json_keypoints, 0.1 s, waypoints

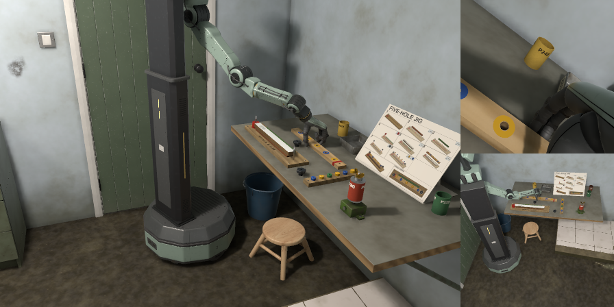R 305 -668 20, 3 -1 -100, 91 -41 3, 51, tips 20 21 148, 31 91 150, 9 91 150, -13 49 80. Base. Camera -1307 -1752 854, 62 66 -43, 73 -68 2
{"arm": {"points": [301.4, -666.9, 139.7, 272.4, -653.3, 18.8, 336.7, -682.3, 20.7], "thumb": [19.7, 21.0, 148.4], "index": [30.8, 90.7, 149.9], "middle": [8.5, 90.7, 149.8], "ring": [-13.4, 48.6, 79.7]}, "base": [0.0, 0.0, 0.000]}

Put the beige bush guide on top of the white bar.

{"arm": {"points": [301.2, -666.9, 140.3, 278.0, -655.6, 19.6, 331.1, -679.9, 21.2], "thumb": [19.7, 24.9, 148.4], "index": [30.8, 83.0, 149.9], "middle": [8.5, 83.0, 149.8], "ring": [-13.4, 48.5, 78.2]}, "base": [0.0, 0.0, 0.001]}
